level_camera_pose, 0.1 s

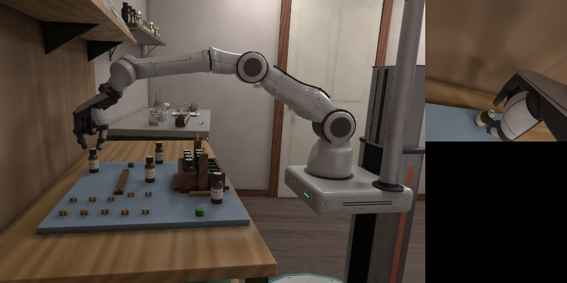R -420 245 1056, 0 100 0, -97 0 26, 21, tips 21 37 176, 21 96 178, 9 62 105, -14 57 94, -30 55 85. Base. Camera 365, 1 21 98, 100 -2 0
R395561514500600500403500526021t500500500i500500500m500500500r500500500l500500500 B500500500

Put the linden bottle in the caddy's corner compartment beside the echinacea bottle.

R395564514500600500403500526016t500502501i500494500
